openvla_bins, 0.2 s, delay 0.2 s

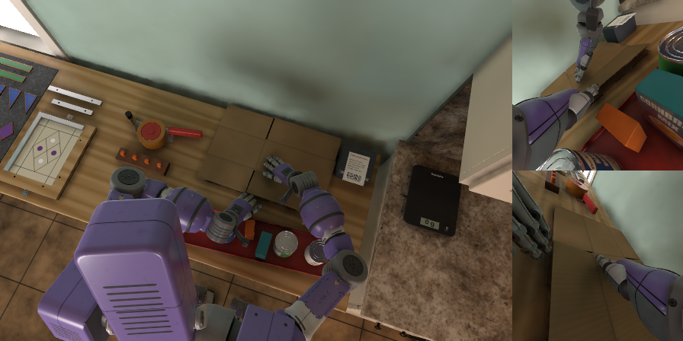R 96 50 1270, 6 41 91, -53 -76 38, 31, tips 56 104 75, 27 143 98, 4 157 98, -17 144 99. L -49 170 1192, -5 42 90, -46 79 -40, 13, tips 55 -104 74, 24 -126 114, 6 -138 118, -16 -131 111. Base. Camera 1219, 1 -34 -94

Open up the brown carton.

128 128 128 128 128 128 43 128 128 128 128 129 126 128 128 129 128 129 127 132 119 140 115 122 130 53 128 128 128 128 128 128 128 128 128 128 128 128 128 128 128
